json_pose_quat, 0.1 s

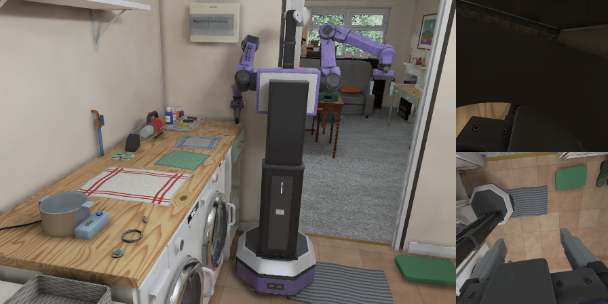R 76 -516 1210, 0 0 -100, 0 -100 0, 94. L 421 306 949, 1 0 -100, -3 -100 0, 19. Base. Camera -1886 112 1509, 94 10 -33, 11 -99 1
{"right": {"position": [0.076, -0.516, 1.210], "rotation": [0.000, 1.000, 0.000, 0.000], "gripper": 0.094}, "left": {"position": [0.421, 0.306, 0.949], "rotation": [0.002, 1.000, -0.016, 0.006], "gripper": 0.019}, "base": [0.000, 0.000, 0.000]}

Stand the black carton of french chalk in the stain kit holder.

{"right": {"position": [0.076, -0.515, 1.210]}, "left": {"position": [0.418, 0.308, 0.964], "gripper": 0.017}, "base": [0.000, 0.000, -0.001]}
